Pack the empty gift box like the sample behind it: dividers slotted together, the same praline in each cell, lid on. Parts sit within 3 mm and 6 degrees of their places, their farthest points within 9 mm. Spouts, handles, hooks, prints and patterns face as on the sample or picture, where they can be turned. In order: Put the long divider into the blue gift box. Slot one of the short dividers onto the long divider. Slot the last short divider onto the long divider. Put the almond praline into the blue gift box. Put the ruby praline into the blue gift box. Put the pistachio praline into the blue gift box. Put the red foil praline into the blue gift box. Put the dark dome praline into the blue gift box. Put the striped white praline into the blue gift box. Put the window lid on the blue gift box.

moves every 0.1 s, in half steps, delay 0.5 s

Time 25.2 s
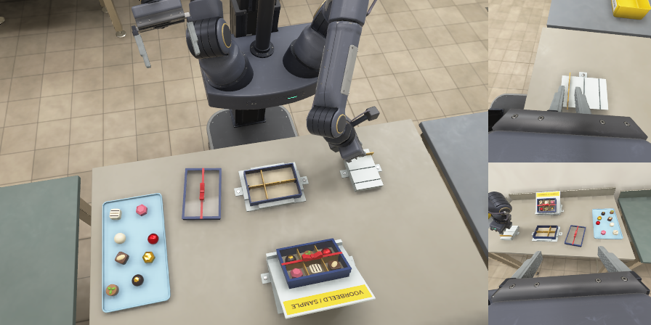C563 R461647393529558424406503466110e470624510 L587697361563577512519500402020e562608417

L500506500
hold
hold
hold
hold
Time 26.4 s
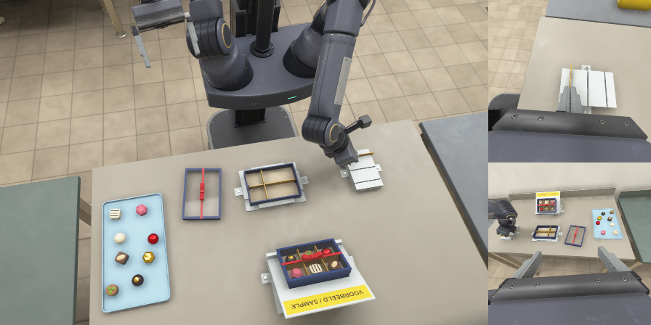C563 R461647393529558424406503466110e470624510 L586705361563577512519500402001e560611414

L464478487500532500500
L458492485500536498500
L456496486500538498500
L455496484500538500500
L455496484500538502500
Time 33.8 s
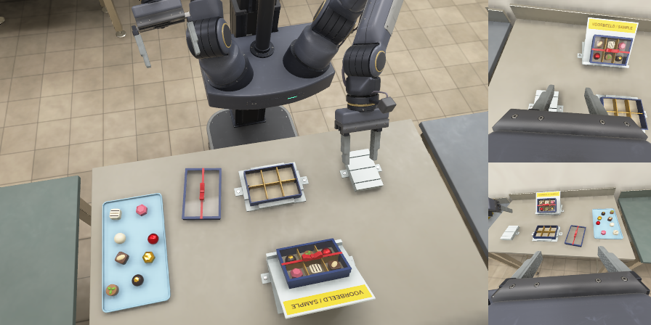C563 R461647393530558424406503466110e470624510 L578673340512575435402500481060e593595445

hold
hold
hold
hold
L498500500
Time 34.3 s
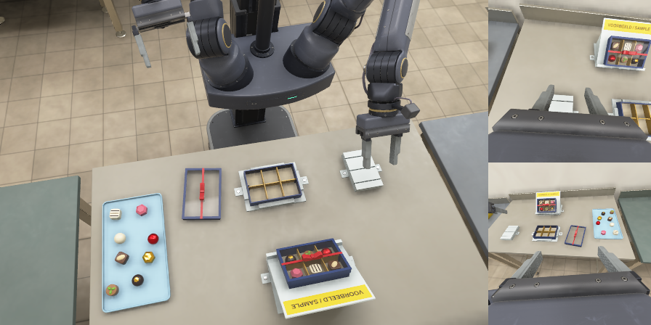C563 R461647393529558424406503466110e470624510 L589677339512574434402499481060e597596445

hold
hold
L500498500
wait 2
R500498498
R499492492498500502500
R498486484496500503500e501486490
R497480474495500505500e502476482
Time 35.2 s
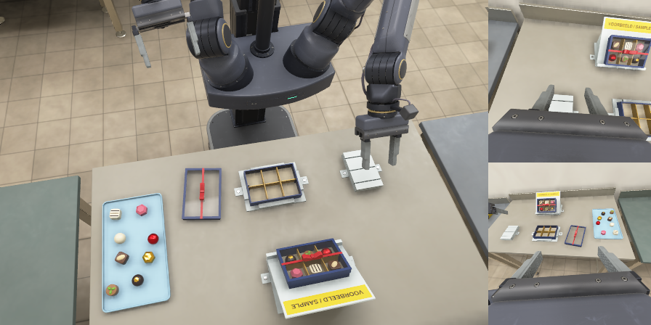C563 R461647393529558424406503466110e470624510 L589678339512574434402499481060e597596444

R497474464493500507500e501470474
R496468454491500507500e500464468
R497464446489500508500e499460460
R498460436489500510500e498454452
R498458424487500510500e494452442
R501458413485500510500e491452435
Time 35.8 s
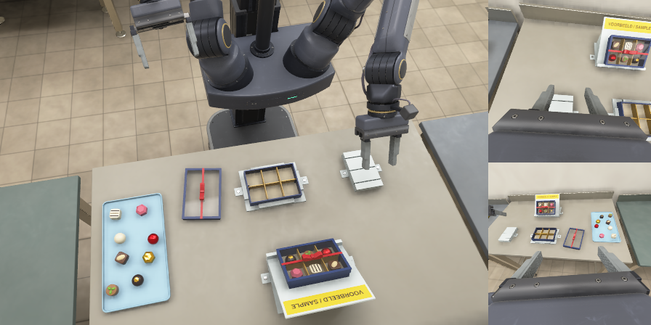C563 R461644389528557423406500466110e470621508 L589678339512574434402499481060e597596444

R502458407483500510500e491452429
R501460401483500508500e488454421
R498464393483502506500e483458414
R497470385482502504500e478464406
R496474381482504502500e473470401
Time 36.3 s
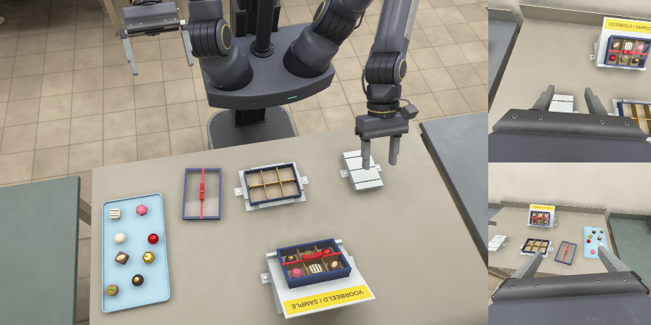C563 R460634372524552418407489466110e469609495 L589678339512574434402500481060e596596444

R494482378482506500500e466478396
R491490382482508498500e462488398
R483498383481510496500e458496395
R475506384483516494500e454506393
R468518393487520492500
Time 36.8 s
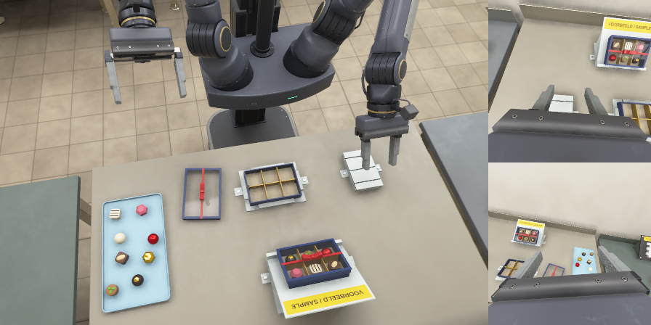C563 R459624344520541411408477469110e464597472 L589678339512574434402500481060e596596444

R463530402490524489500
R456544413494526489500e451534408
R451560422500530488500e446544410
R444574439510532487500e447548420
R448588454516530486500e452552428
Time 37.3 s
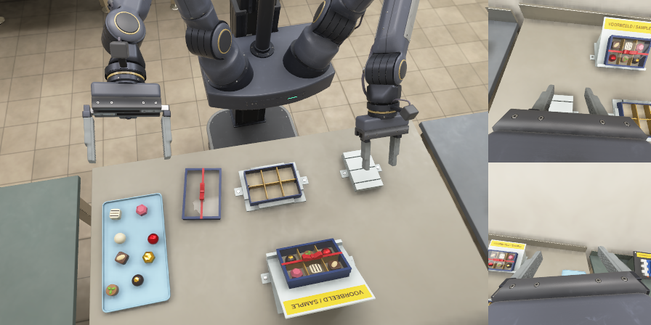C563 R455623310512527404405475481110e453594443 L589678339512574434402500481060e596596444

R451598468521528487500e455556435
R457604479524526487500e458558441
R464604491528522486500e461556449
R474600501528518486500e466554458
R481596509528514484500e471552463
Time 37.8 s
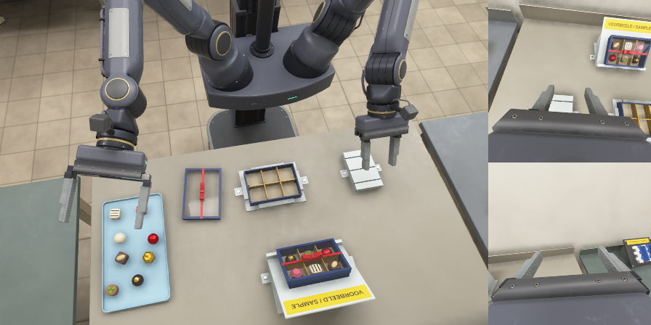C563 R441638287490526404401485507110e439604419 L589678339512574434402500481060e597596445

R487586512526510486500e476548471
R494570513523508489500e481542476
R498558514521506489500e483536480
R500542512515504492500e488526485
R501528510509502495500e493518491
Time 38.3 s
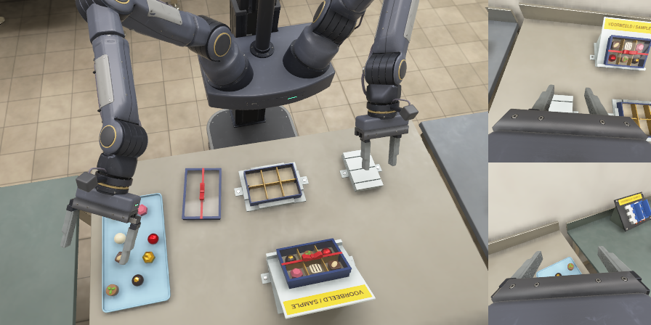C563 R430667282474550417404494527110e428619405 L589678339512574434402500481060e596596444

R501514508506500497500
hold
R502498502
hold
hold
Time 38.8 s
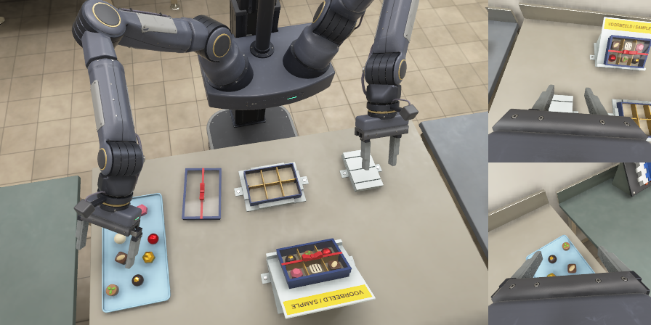C563 R428686284476569431406499533110e422629399 L589678339512574434402500481060e597596445

hold
hold
R503494504
R503494506
hold
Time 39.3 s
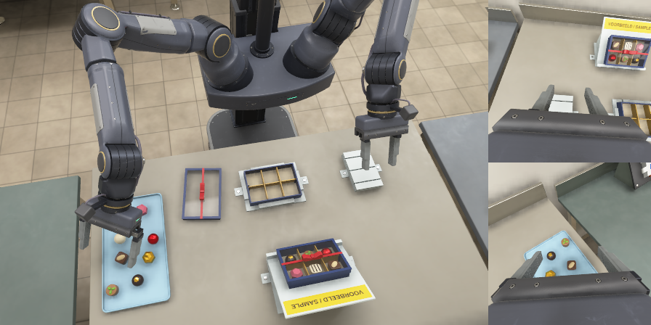C563 R428688285477571433406500533110e422630399 L589678339512574434402500481060e597596445

hold
R500500502500500500460
R501512504500502500460
R501524504500504500460
R503532506500504500500
R503534506500504500460
R501528504500504500460
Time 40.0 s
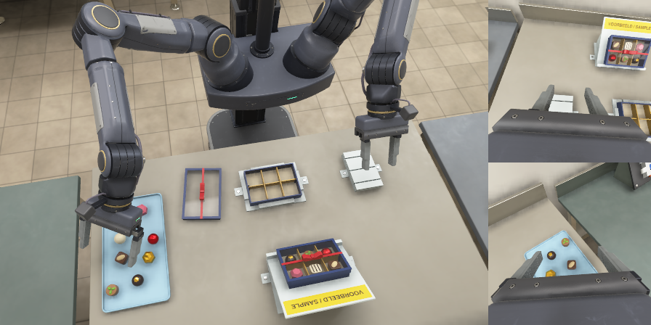C563 R428688285477571433406500533110e422630399 L589678339512574434402500481060e597596445

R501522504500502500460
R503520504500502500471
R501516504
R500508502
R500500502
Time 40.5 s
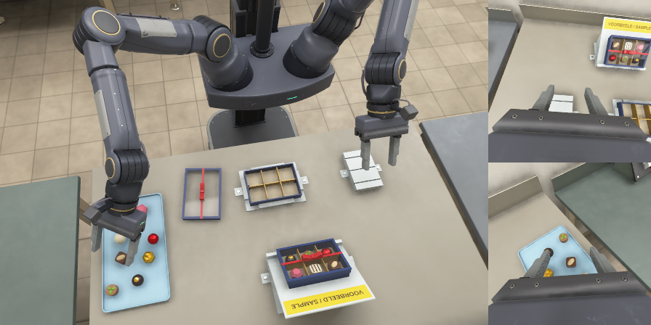C563 R428696286475571434407500536072e422632397 L589678339512574434402500481060e597596445

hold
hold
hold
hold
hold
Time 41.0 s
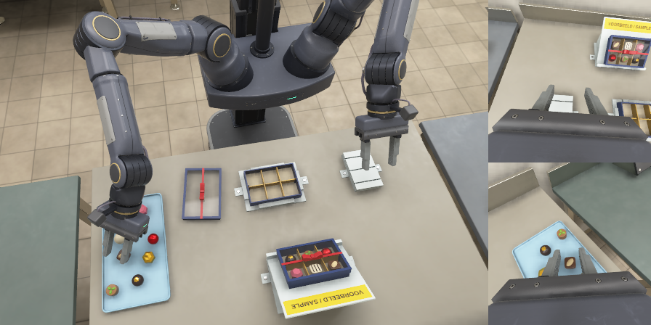C563 R428700286474571435407500537036e422633396 L589678339512574434402500481060e597596445

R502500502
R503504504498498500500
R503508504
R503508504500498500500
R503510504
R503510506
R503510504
